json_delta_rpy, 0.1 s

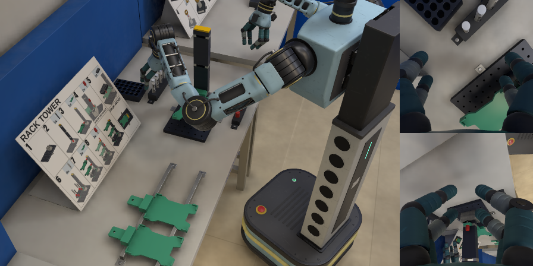R 425 -65 150, 3 38 -92, -100 4 -2, 22, tips 19 -19 131, 19 19 131, -19 20 131, -19 -20 131. L 528 331 133, 24 -7 -97, -31 -95 -1, 96, tips 18 56 131, 19 -56 131, -19 -56 131, -19 56 131. Base. Camera -487 1135 1117, 50 -51 -70, -70 -71 0

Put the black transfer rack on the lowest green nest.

{"right": {"position": {"x": -0.4, "y": -1.3, "z": -0.4}, "rotation": {"roll": -0.3, "pitch": 0.2, "yaw": 0.0}}, "left": {"position": {"x": 13.7, "y": 3.4, "z": -1.2}, "rotation": {"roll": -0.1, "pitch": -0.6, "yaw": 4.7}}}
